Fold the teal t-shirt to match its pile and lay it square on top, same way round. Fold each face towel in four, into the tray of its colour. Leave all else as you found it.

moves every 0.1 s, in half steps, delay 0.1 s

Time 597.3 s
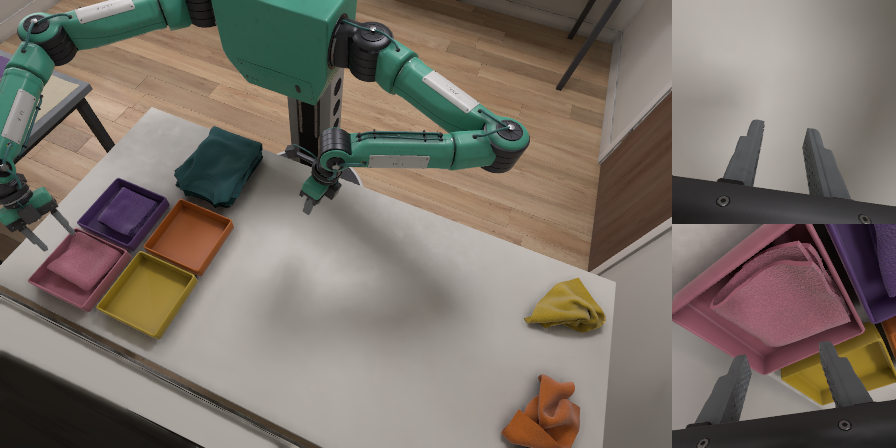C560 R334733365527590466579499562053e324664475 L491719389476597495552517584034e596667401

R532512464506528508495
R532514464507526506500
R526526470507522504500
R519540477505518504500
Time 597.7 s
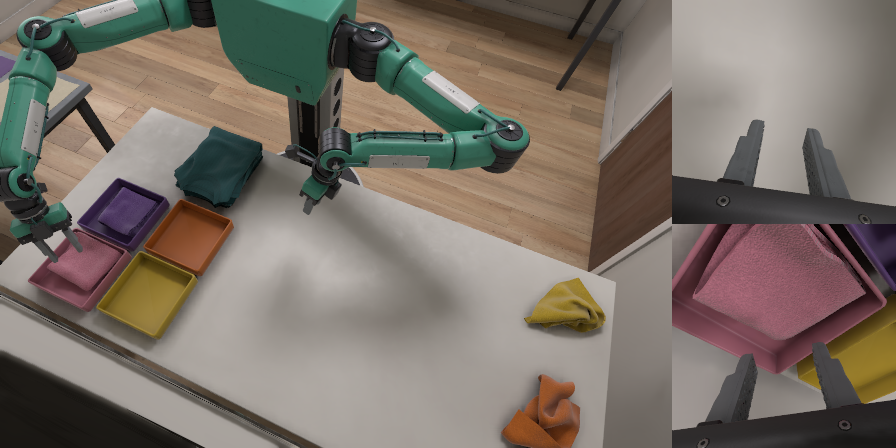C560 R341737357517593467589500546048e330663466 L491718389476597495552517584034e596667401

R516548480503518503500
R513544483503516503500
R509528490
R503506497500504500500
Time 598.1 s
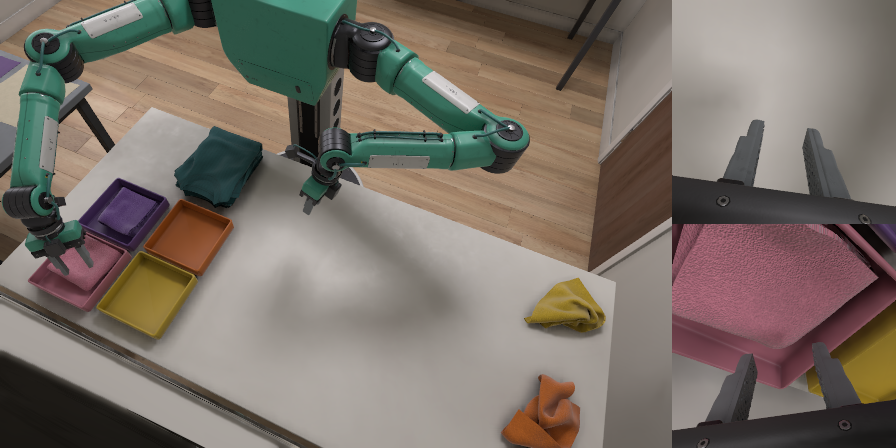C560 R343746354512594468593500537048e334667460 L491718389476597495552517584034e596667401

hold
hold
hold
hold
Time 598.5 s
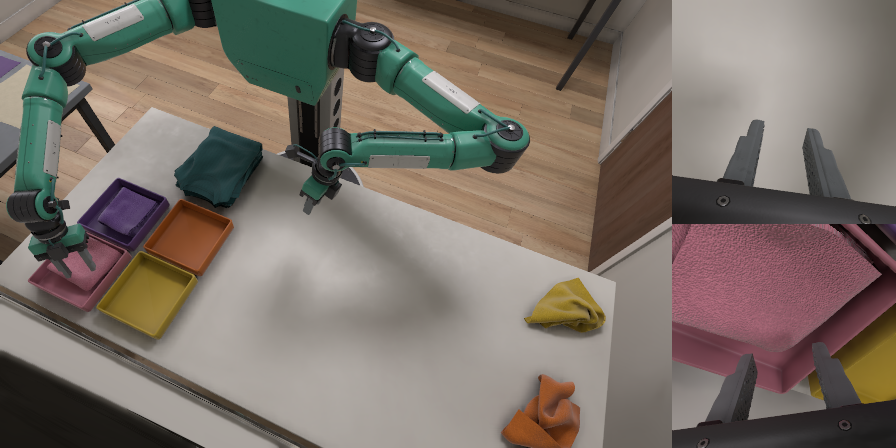C560 R343746353512594468593500536048e334667460 L491718389476597495552517584034e597667401

R500510494500500500497
R498522485500500500496
R497528480
R499524481
